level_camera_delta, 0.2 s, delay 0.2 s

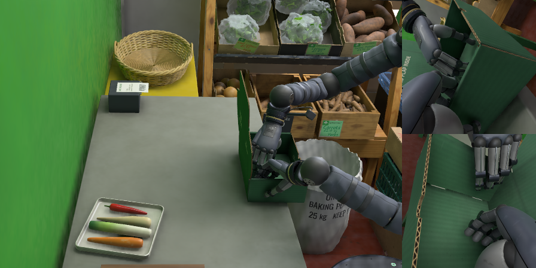R 255 937 1351, 0 100 1, -43 1 -90, 52, tips 15 13 125, 21 81 125, 4 80 125, -13 81 122, -27 83 109. L 235 914 1200, -51 86 10, 1 12 -99, 30, tips 15 -36 124, 21 -83 125, 4 -78 126, -13 -74 122, -28 -67 110. Base. Camera 954, 3 52 85, 100 -5 0

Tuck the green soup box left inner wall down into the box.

R502512503504500498501t500500500i501498500m499503501r500500500l500500500 L497500498510500501472t504468485i500521497m501515496r501503499l500493499 B500500500
